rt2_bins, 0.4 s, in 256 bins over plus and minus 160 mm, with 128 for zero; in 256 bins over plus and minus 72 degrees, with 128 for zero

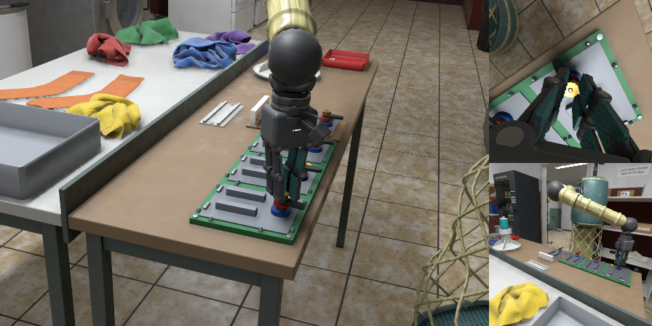R 724 59 66, -1 0 -100, 100 10 -1, 17. Camera 1073 864 515, -29 -86 -42, -95 30 5

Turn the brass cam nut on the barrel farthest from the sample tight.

0 128 128 128 128 128 49 255
